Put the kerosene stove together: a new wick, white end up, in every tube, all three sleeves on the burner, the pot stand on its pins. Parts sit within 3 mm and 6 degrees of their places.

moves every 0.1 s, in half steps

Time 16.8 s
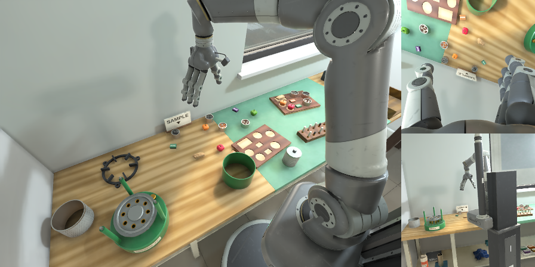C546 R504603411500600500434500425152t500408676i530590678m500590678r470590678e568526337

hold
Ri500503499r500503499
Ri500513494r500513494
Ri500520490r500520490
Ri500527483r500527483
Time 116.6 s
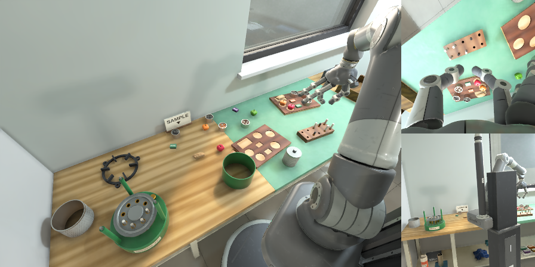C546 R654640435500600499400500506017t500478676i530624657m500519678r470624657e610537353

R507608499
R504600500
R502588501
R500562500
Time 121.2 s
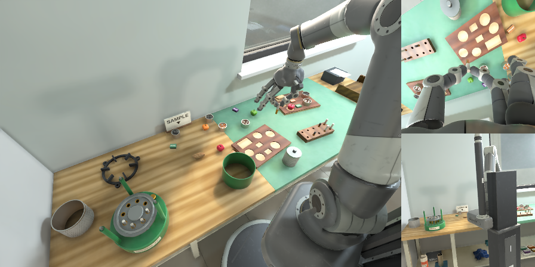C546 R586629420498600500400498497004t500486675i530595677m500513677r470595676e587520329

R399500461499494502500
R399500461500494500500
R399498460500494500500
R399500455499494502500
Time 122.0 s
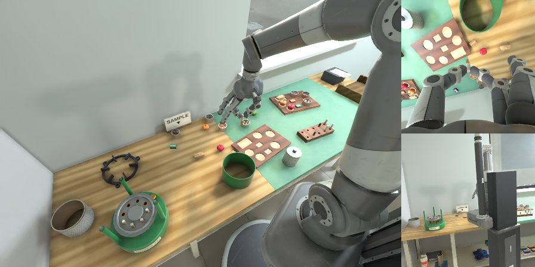C546 R542629400498600500401498487004t500486675i530595677m500513677r470595676e579518319

R406498447500494500500
R407498445500494500500
R407500444499494502500
R411500441499494502500
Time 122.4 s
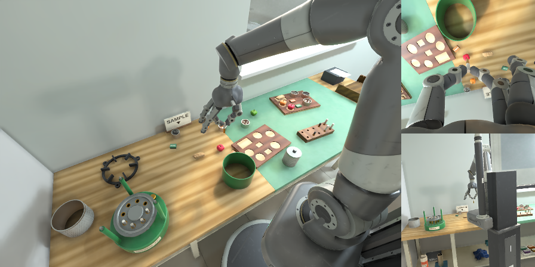C546 R521629388498600500401498483004t500486675i530595677m500513677r470595676e575517316

R412500439499494502500
R411500436499494502500
R413500437499494502500
R414500434500492500500
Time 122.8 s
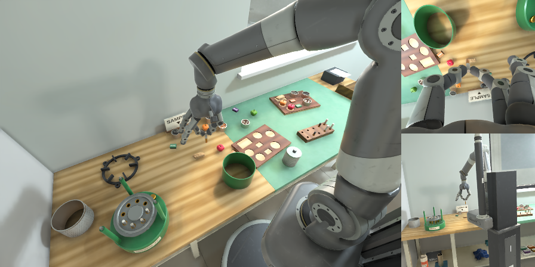C546 R501629374498600500402498479004t500486675i530595677m500513677r470595676e571518316

R415500432500494500500
R418500431499494502500
R419500429499494502500
R420500427499494502500e470510512
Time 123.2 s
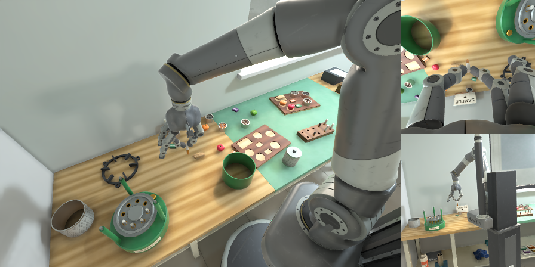C546 R483629359498600500403498474004t500486675i530595677m500513677r470595676e564520317

R421502426e467512513
R425506425499496502500
R424508423
R425512421
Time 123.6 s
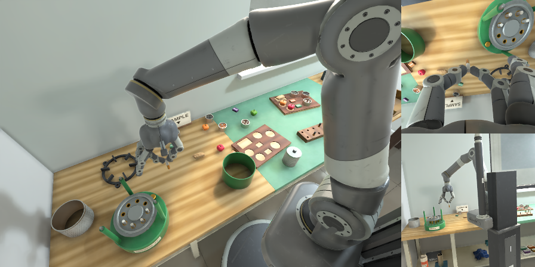C546 R466630342498600499404498471004t500486675i530595677m500513677r470595676e555523320

R430520421500498500500
R433530423
R438540427
R451552440
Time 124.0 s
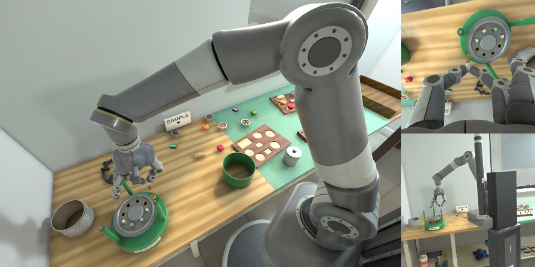C546 R451636325499600499405499470004t500486675i530595677m500513677r470595676e542528320

R465560458
R482550478
R493532492
R501514498
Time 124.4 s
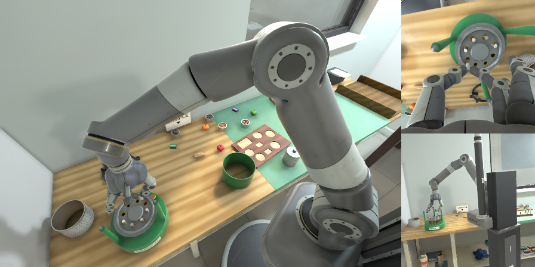C546 R446647319499600499404499470004t500486675i530595677m500513677r470595676e535533320

R502504501
hold
hold
hold
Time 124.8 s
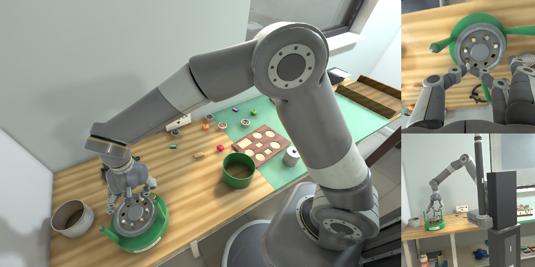C546 R446647319498600499405498470004t500486675i530595677m500513677r470595676e535533321

R501504503500500504500t500516492i500502498m500474487r500502499
R503510504499500506500t500524487m500463478
R503510504t500525487i500501499m500462477r500501499
R501510503499500502500
